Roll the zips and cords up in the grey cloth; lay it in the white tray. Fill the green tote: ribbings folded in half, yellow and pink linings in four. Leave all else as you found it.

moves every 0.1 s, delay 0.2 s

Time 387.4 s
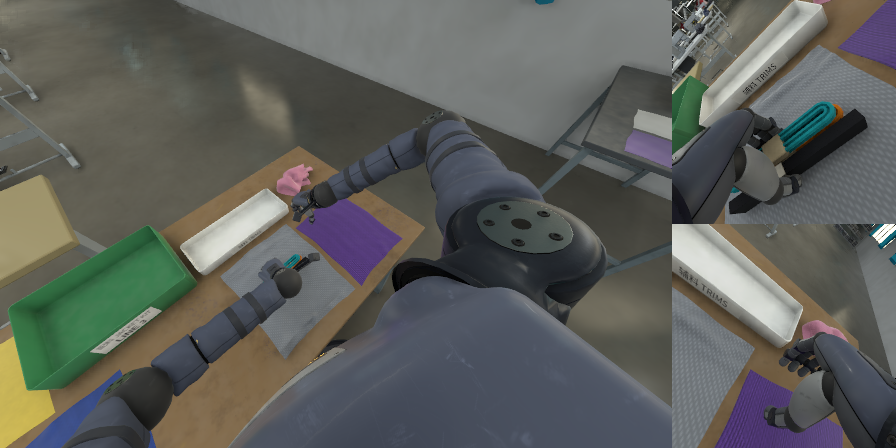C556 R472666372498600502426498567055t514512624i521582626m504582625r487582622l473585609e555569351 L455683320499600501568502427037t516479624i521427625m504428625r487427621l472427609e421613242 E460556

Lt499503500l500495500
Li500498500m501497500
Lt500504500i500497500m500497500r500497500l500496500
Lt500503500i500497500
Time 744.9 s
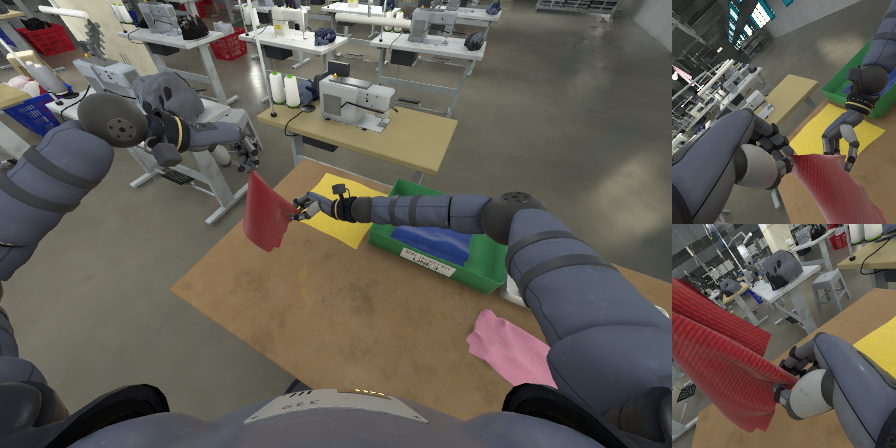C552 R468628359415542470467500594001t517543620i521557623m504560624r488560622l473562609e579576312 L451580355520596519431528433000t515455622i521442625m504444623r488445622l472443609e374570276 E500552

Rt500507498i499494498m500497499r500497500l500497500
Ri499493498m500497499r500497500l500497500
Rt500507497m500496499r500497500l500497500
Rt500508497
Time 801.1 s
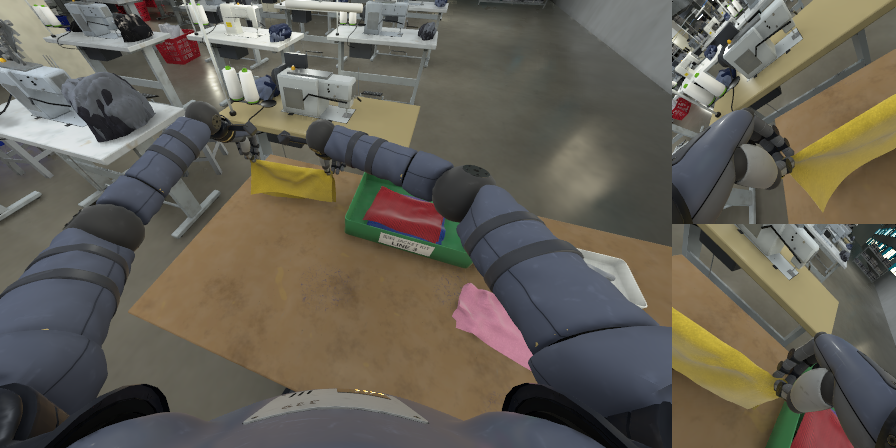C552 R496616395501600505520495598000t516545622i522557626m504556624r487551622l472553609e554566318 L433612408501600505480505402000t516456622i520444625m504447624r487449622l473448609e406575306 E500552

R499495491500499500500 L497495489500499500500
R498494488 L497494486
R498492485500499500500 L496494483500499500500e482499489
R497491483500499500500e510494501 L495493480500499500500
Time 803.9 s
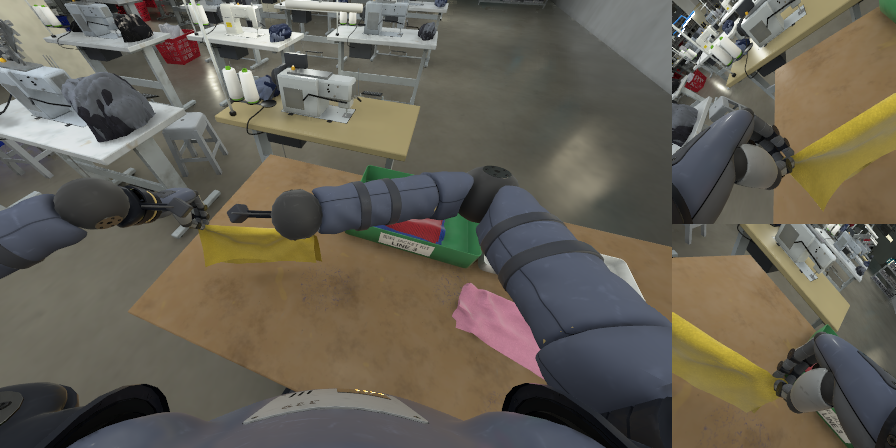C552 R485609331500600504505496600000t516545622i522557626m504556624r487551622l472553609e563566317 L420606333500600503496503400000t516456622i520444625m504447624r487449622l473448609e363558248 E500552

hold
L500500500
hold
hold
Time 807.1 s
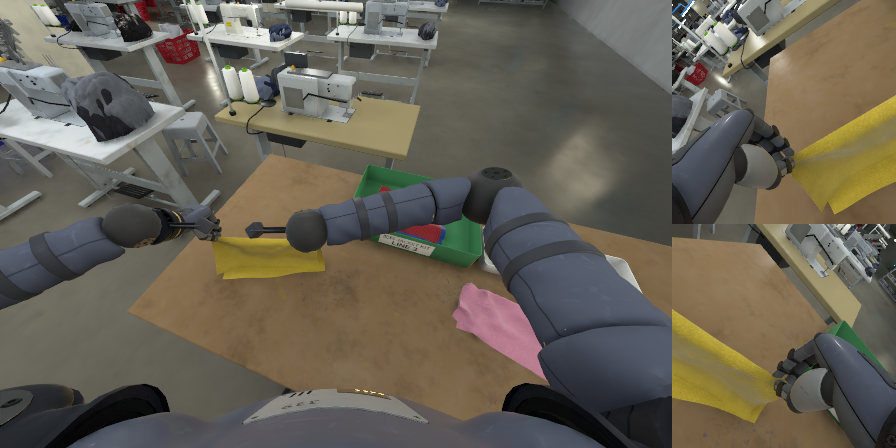C552 R485625335500600503501497600000t516545622i522557626m504556624r487551622l472553609e565567317 L421621336500600503499503400000t516456622i520444625m504447624r487449622l473448609e364565251 E500552

L500500500
hold
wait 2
R501499500 L500498498
R502498500 L501496497
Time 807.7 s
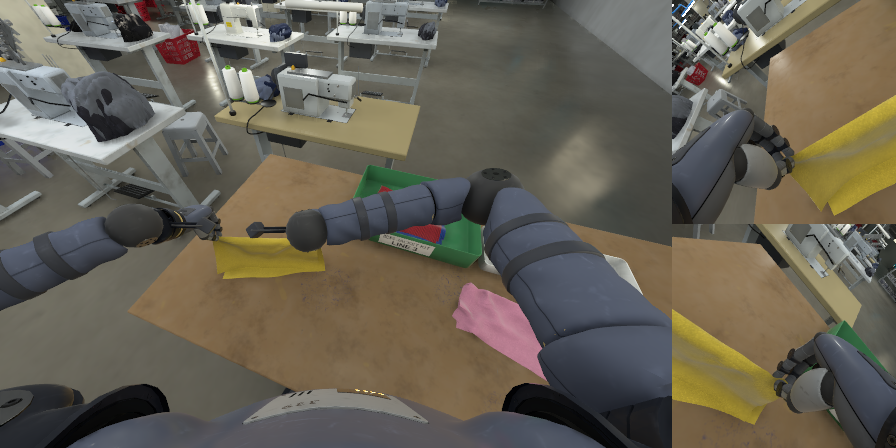C552 R485625335500600503501497600000t516545622i522557626m504556624r487551622l472553609e565567317 L421622336500600504499504400000t516456622i520444625m504447624r487449622l473448609e364565252 E500552

R503497499 L502495494
R504497498 L504495492
R504497498 L504495491
R505497498 L504496491
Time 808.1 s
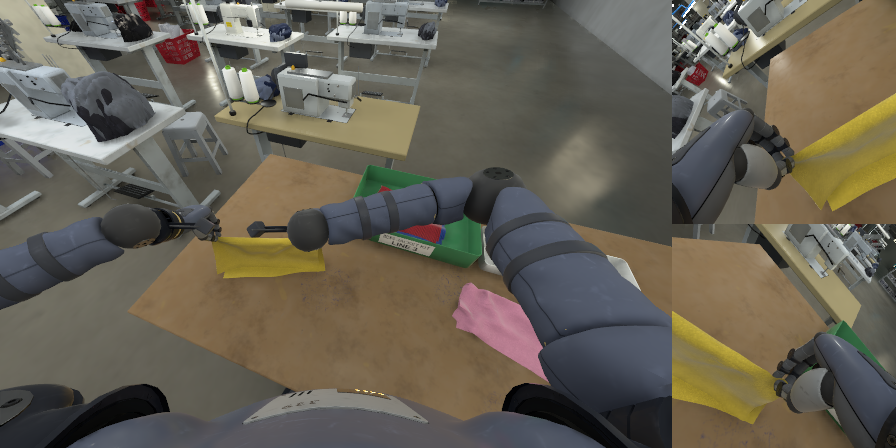C552 R486624335500600503501497600000t516545622i522557626m504556624r487551622l472553609e566566317 L422620334500600504499504400000t516456622i520444625m504447624r487449622l473448609e364563251 E500552

R505498497 L504497492
R504500497 L504499493
R503501498 L503500494
R502502499 L501502496
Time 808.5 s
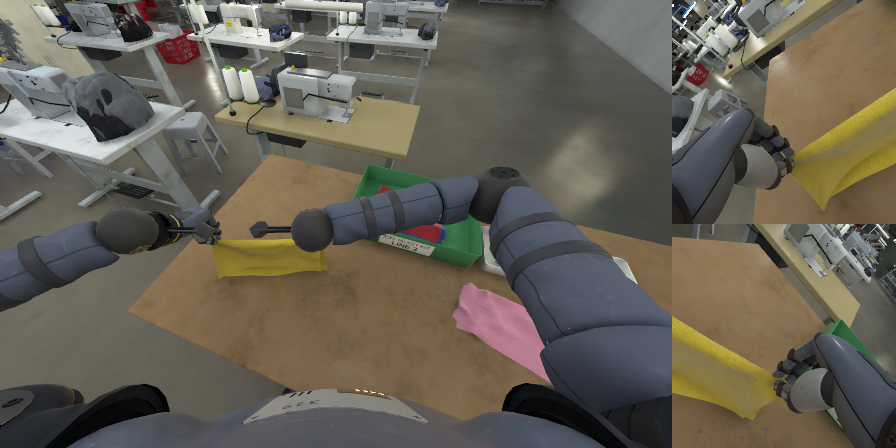C552 R488623334500600503501497600000t516545622i522557626m504556624r487551622l472553609e568566317 L423619331500600504499504400000t516456622i520444625m504447624r487449622l473448609e364562249 E500552

R501503500 L500503498
R500504501 L500505499
R500505501 L500506501
R500506502 L500507502
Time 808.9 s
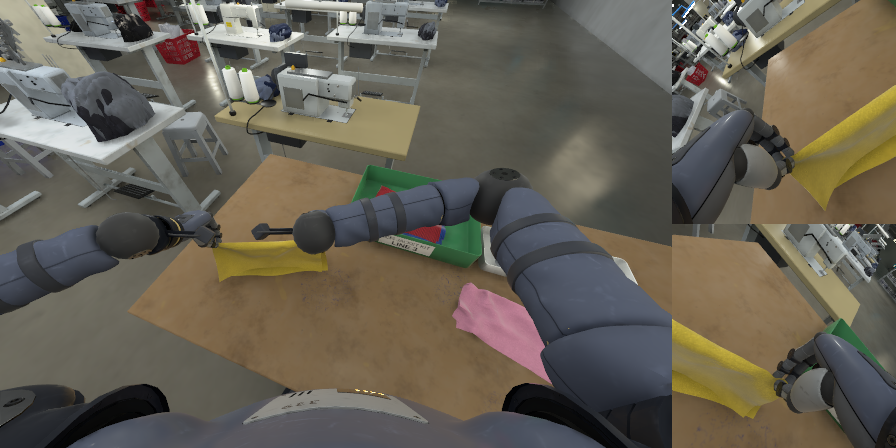C552 R488624334500600503501497600000t516545622i522557626m504556624r487551622l472553609e568567317 L424620329500600504499504400000t516456622i520444625m504447624r487449622l473448609e363562249 E500552

R501507503 L500507503
R501507504 L500507504
R500506505 L500506505
R500504505 L500505504
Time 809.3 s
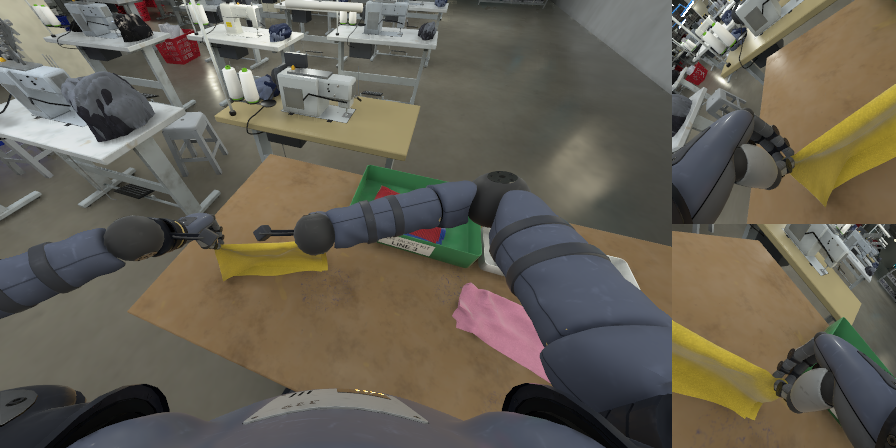C552 R488627335500600503501497600000t516545622i522557626m504556624r487551622l472553609e568568316 L424623331500600504499504400000t516456622i520444625m504447624r487449622l473448609e364564250 E500552

L500503503
R501501500 L500501501
hold
hold
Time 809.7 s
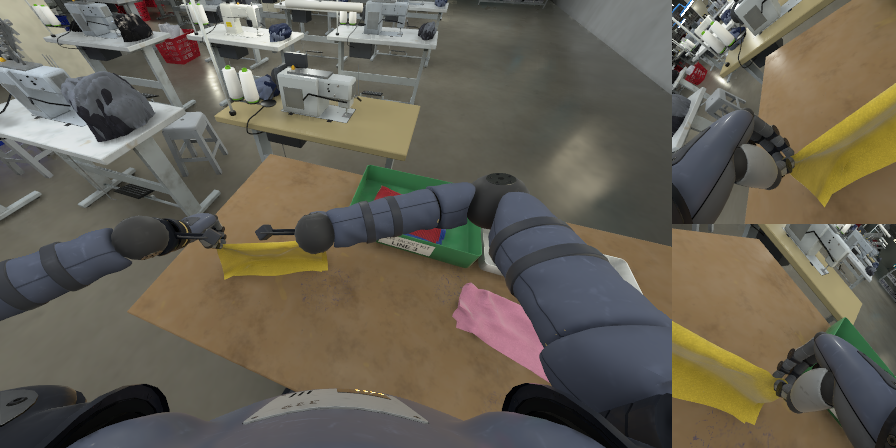C552 R488628336500600503501497600000t516545622i522557626m504556624r487551622l472553609e568569316 L424625332500600503499503400000t516456622i520444625m504447624r487449622l473448609e364566251 E500552

R500497499 L500497499
R500494498 L500494499
R500492498 L500491498
R500491497 L500489498
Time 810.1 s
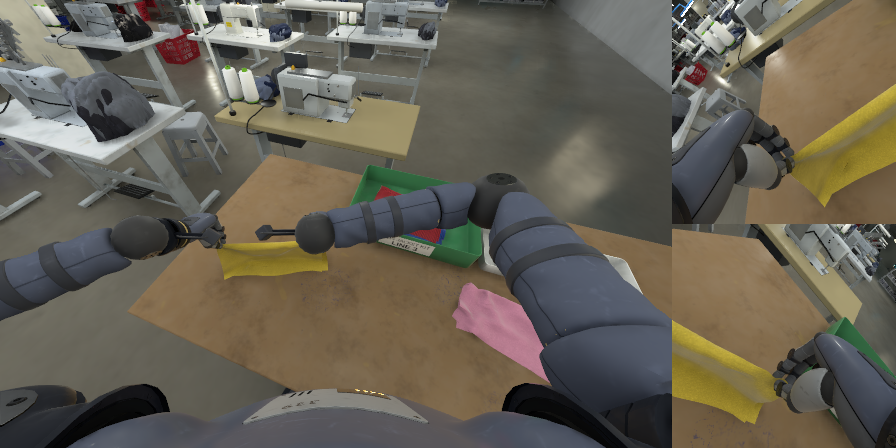C552 R488627335500600503501497600000t516545622i522557626m504556624r487551622l472553609e569569316 L424624332500600504499504400000t516456622i520444625m504447624r487449622l473448609e364565250 E500552

R501490496 L500488498
R500490496e499491502 L500488497
R500490497e500491502 L500489497
R500491497 L500490498
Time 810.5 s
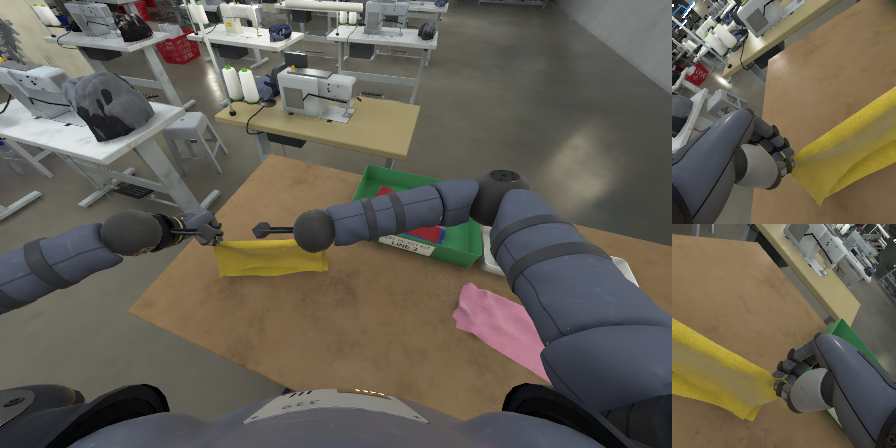C552 R488623334500600503501497600000t516545622i522557626m504556624r487551622l472553609e568566317 L424619331500600504499504400000t516456622i520444625m504447624r487449622l473448609e364563250 E500552

R501493497 L500492498
R501495497 L500494498
L500497498
hold
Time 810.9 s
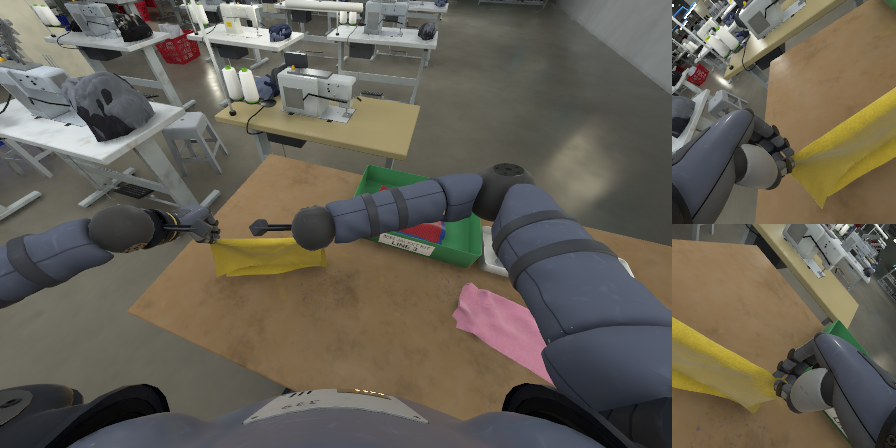C552 R488620333500600503501497600000t516545622i522557626m504556624r487551622l472553609e568565317 L424615330500600504499504400000t516456622i520444625m504447624r487449622l473448609e363561249 E500552

hold
R500500500
hold
L500499500
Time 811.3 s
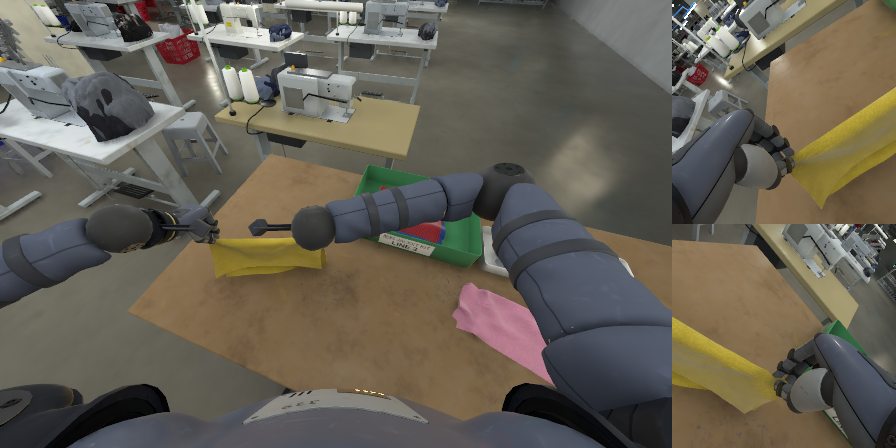C552 R488620333500600503501497600000t516545622i522557626m504556624r487551622l472553609e568564317 L424615330500600504499504400000t516456622i520444625m504447624r487449622l473448609e363561249 E500552

hold
hold
hold
L500500500
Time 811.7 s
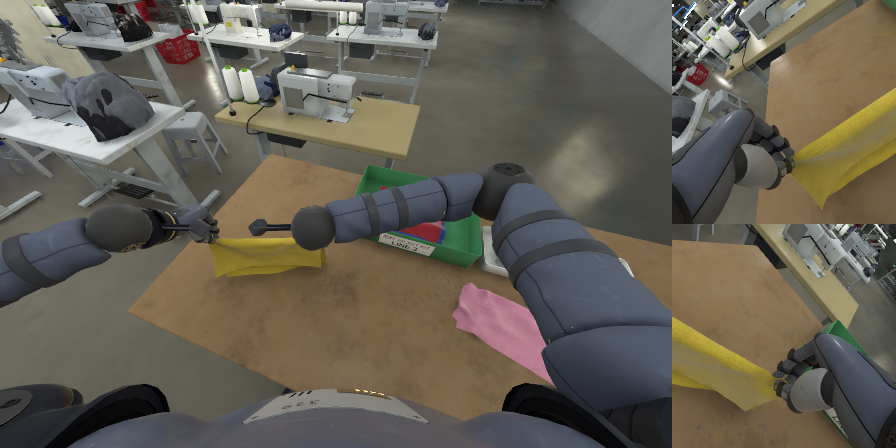C552 R488620333500600503501497600000t516545622i522557626m504556624r487551622l472553609e568564317 L424615330500600504499504400000t516456622i520444625m504447624r487449622l473448609e363561249 E500552

R500500499 L500500498
R500500498 L500500496
R500500497 L500500493
R500500496 L500500491
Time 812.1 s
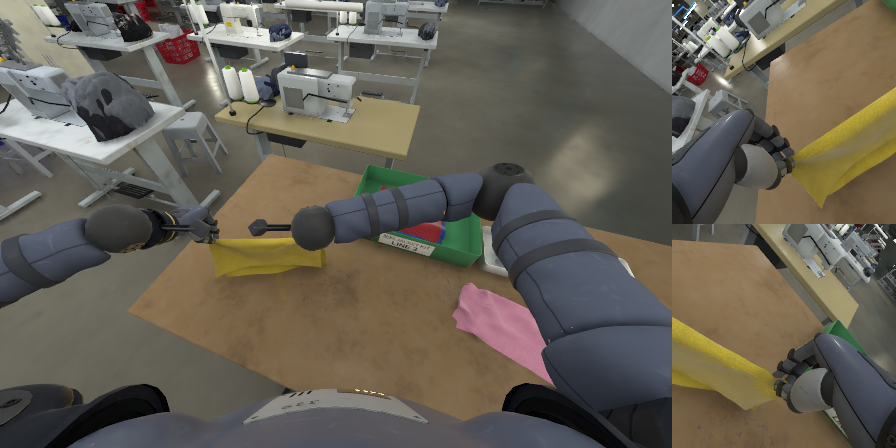C552 R488620332500600503501497600000t516545622i522557626m504556624r487551622l472553609e568565317 L424615329500600504499504400000t516456622i520444625m504447624r487449622l473448609e363560248 E500552

R501500496 L500501491
R501500497 L500502492
R501502498 L500503494
R500503499 L500504497
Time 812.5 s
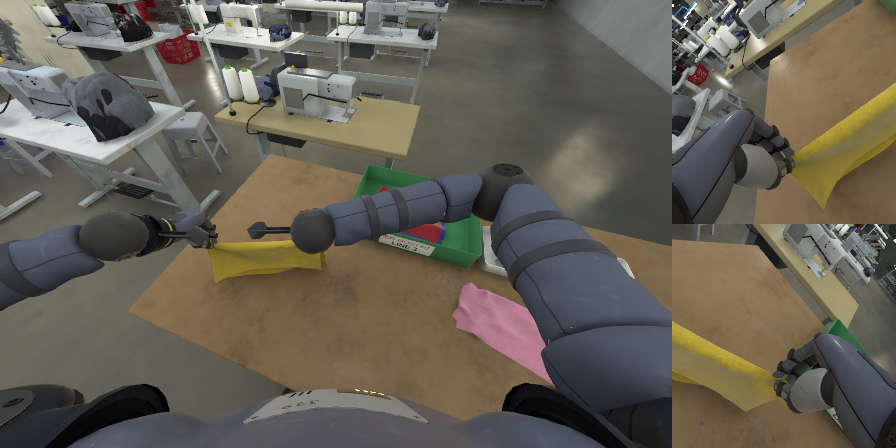C552 R488620331500600503501497600000t516545622i522557626m504556624r487551622l472553609e568565317 L424615325500600504499504400000t516456622i520444625m504447624r487449622l473448609e363557246 E500552

R500505501 L500506499
R500506503 L500507500
R501507505 L500508503
R501508507 L500509505
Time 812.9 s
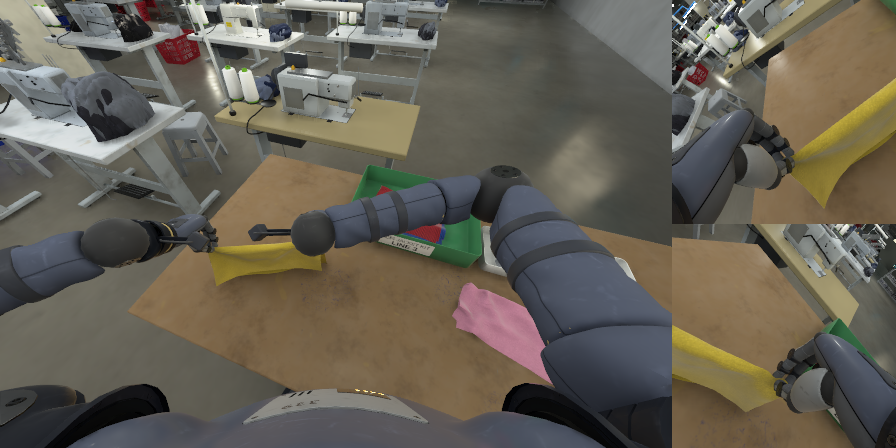C552 R488622331500600503501497600000t516545622i522557626m504556624r487551622l472553609e568566317 L424618325500600504499504400000t516456622i520444625m504447624r487449622l473448609e363558246 E500552

R500509509 L500510507
R500509510 L499510509
R500509510 L500510511
R501509510 L500510512e504511510
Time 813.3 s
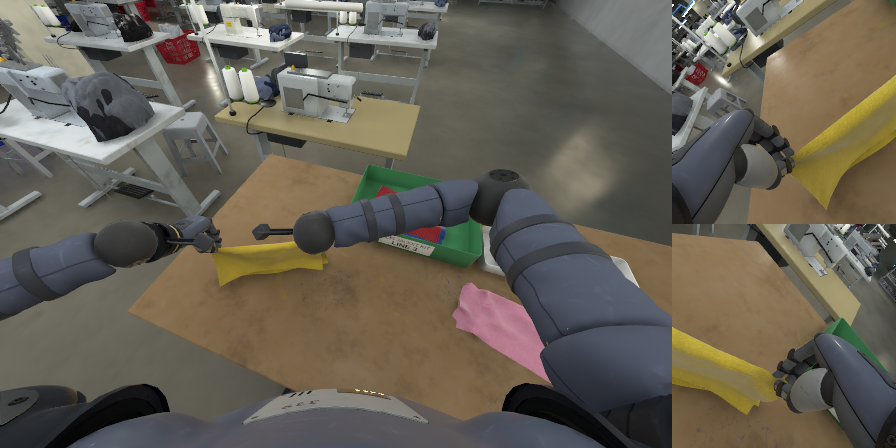C552 R488626335500600503501497600000t516545622i522557626m504556624r487551622l472553609e568568317 L424622327500600504499504400000t516456622i520444625m504447624r487449622l473448609e363561248 E500552

R501508510501500500500 L500510512e503509509
R501507509 L500508511e503508508
R500506506 L500506508
R500503503
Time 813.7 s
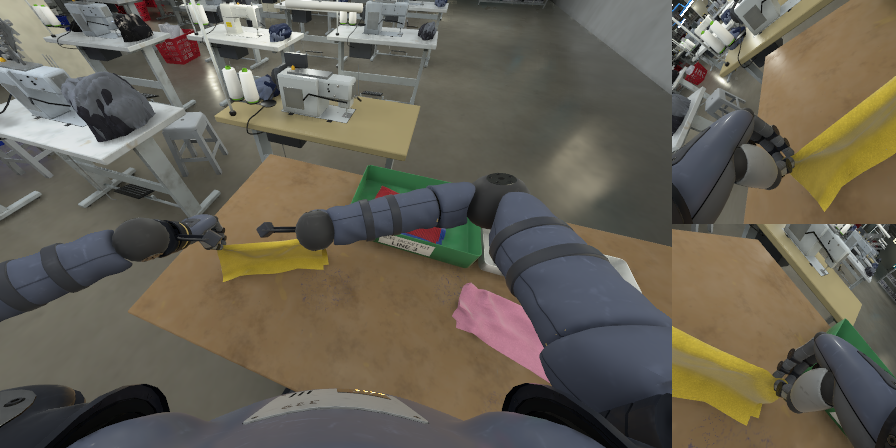C552 R488629339500600504501496600000t516545622i522557626m504556624r487551622l472553609e568569316 L424626332500600503499503400000t516456622i520444625m504447624r487449622l473448609e365566251 E500552

L500500501
hold
hold
L500500500
R500501502 L500502502
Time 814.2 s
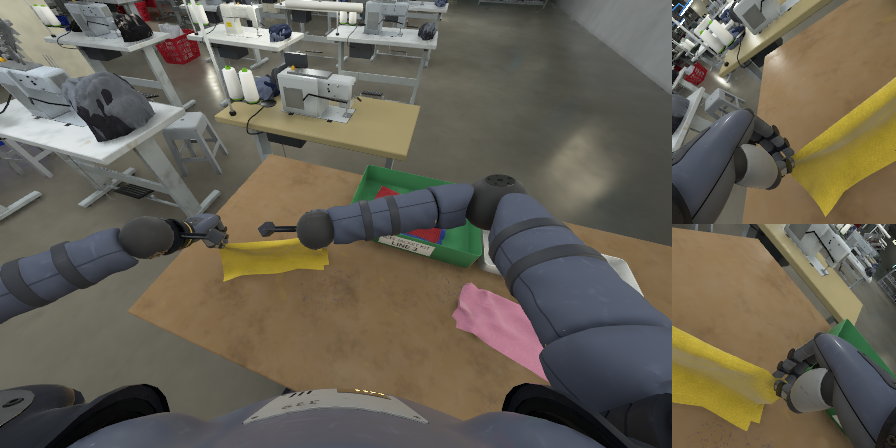C552 R488630340500600504501496600000t516545622i522557626m504556624r487551622l472553609e568570316 L424627334500600504499504400000t516456622i520444625m504447624r487449622l473448609e365567252 E500552

R500504505 L500504505
R501507508 L500507509
R501509512 L500510513
R500511514e498501500 L500512515
R500513515 L500514515
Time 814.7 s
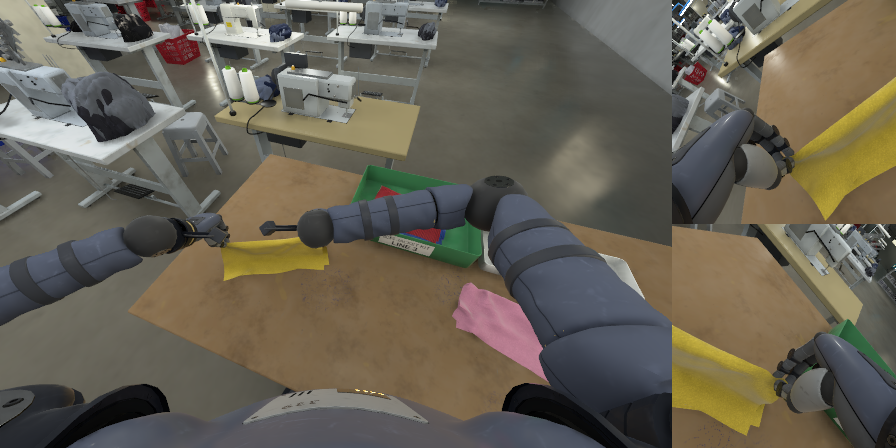C552 R488632342500600504501496600000t516545622i522557626m504556624r487551622l472553609e568571316 L424629337500600504499504400000t516456622i520444625m504447624r487449622l473448609e366570255 E500552

R500513516 L500515516
R500514516 L500516517
R500515516500500500500 L500517517
R501515516 L500517516
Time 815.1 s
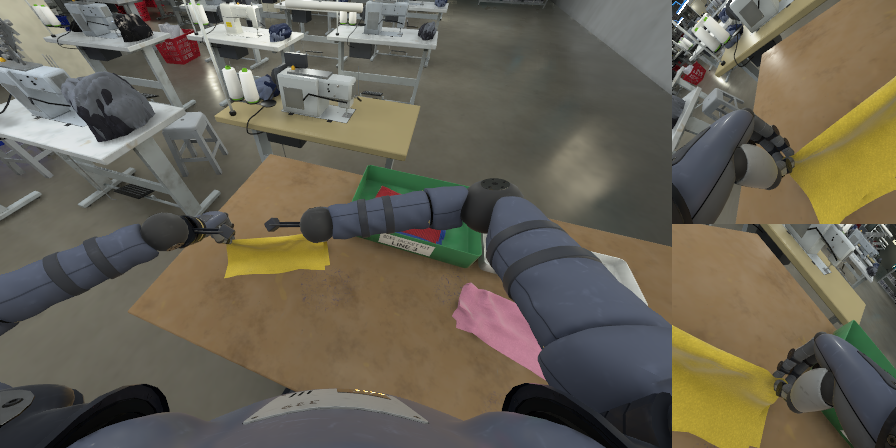C552 R488638349500600504501496600000t516545622i522557626m504556624r487551622l472553609e567572316 L424635343500600503499503400000t516456622i520444625m504447624r487449622l473448609e369576259 E500552

R501514515 L500517516
R501514513 L500516515
R500512511 L500514513
R500510510 L500512511
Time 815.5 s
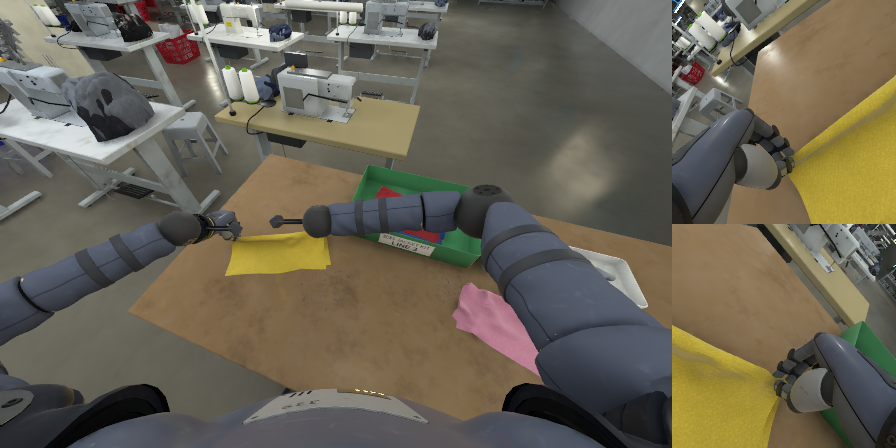C552 R488644356500600503501497600000t516545622i522557626m504556624r487551622l472553609e565575315 L424643350500600503499503400000t516456622i520444625m504447624r487449622l473448609e373582263 E500552

R500509509e496500500 L500511509
R501507507 L500509507
R501505505 L500506505
R500504503 L500503503
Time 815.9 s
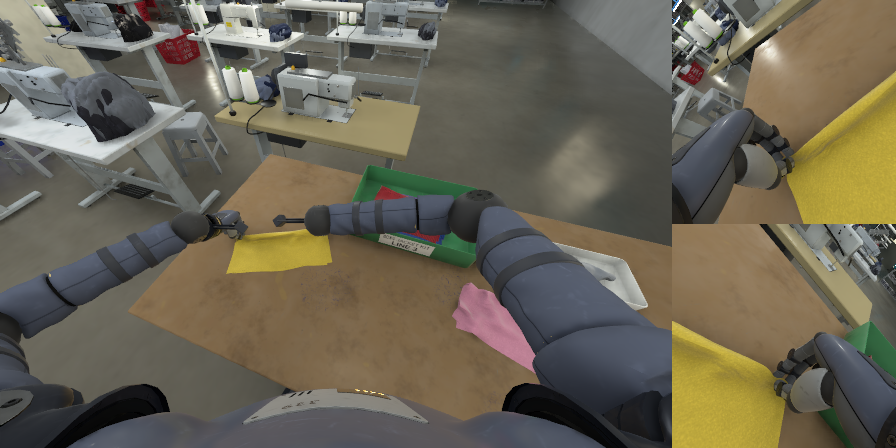C552 R488649360500600503501497600000t516545622i522557626m504556624r487551622l472553609e564576315 L424649355500600503499503400000t516456622i520444625m504447624r487449622l473448609e375585266 E500552

R500502502 L500501502
hold
hold
hold
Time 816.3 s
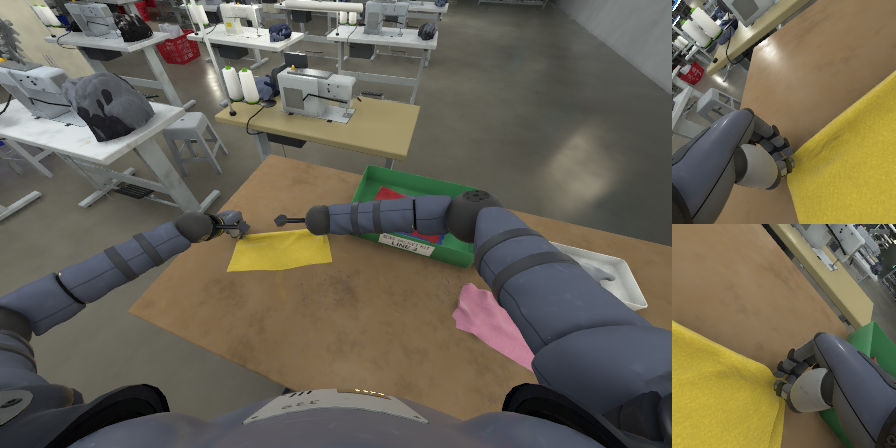C552 R488650361500600503501497600000t516545622i522557626m504556624r487551622l472553609e563577315 L424650356500600504499504400000t516456622i520444625m504447624r487449622l473448609e376586267 E500552

hold
R501500501t501511496i498489496r500501500 L500500501t501488495i500510496m501503499
Rt500502499i498495498m501500500r500505500l500504500 L500500502t500497499i500505498m500499500r500496500l499496500
R500500502t499492502i499501499m500504501r500507500l499508500 L500500502t500507502i501498500m500494501r500493500l499492500
R500499503t500489502i499503499m500504501r500508500l500507500 L500500502t499510502i500497500m500494501r500491500l500493500
R500499503t500485502i500507499m500507500r500508500l500508500 L500499502t499515502i500493500m500491501r500490500l500491500
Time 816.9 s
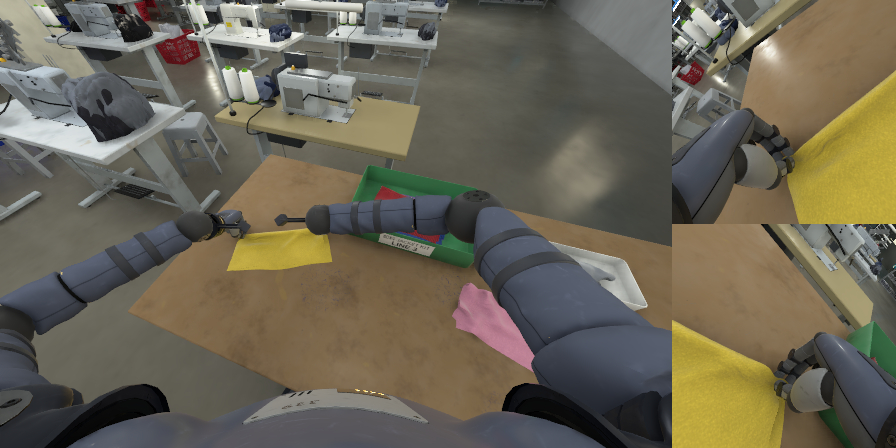C552 R488650362500600504501496600000t515543622i521557626m504557625r487555621l472557609e563577315 L424650357500600504499504400000t516457623i521443625m504445625r487446622l472444609e376586267 E500552

R500499503t500490501i500505500m500503500r500505500 L500499503t499508501i500496500m500496500r500495500l500495500
R500499504t500493500i500505500m500505500r500506500l500506500 L500499503t500507500i500494500m500495500r500494500l500493500
R500499504t500496500i500504501m500504500r500505500l500505500 L501499503t500502500i500497500
R500500504t500497500i500504501m500505500r500505500l500505500 L501499503t500504500i500495500m500495500r500495500l500495500
